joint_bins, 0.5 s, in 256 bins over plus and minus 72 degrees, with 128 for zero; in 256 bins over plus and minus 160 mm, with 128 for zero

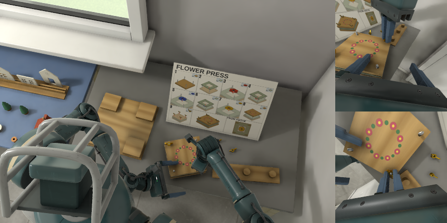R joints 65 42 -84 107 69 -86 153, 413 -158 65, -1 -1 -100, 100 4 -1, 12. L joints 48 15 -110 116 -22 -70 -97, 318 -111 60, 68 -57 -46, -66 -75 -4, 110. Torso joints 391. Base. Camera 24 -275 1358, 35 25 -90, 59 -81 0

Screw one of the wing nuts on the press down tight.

132 128 123 127 131 131 90 104 128 128 128 128 128 128 128 254 128 128 128 128
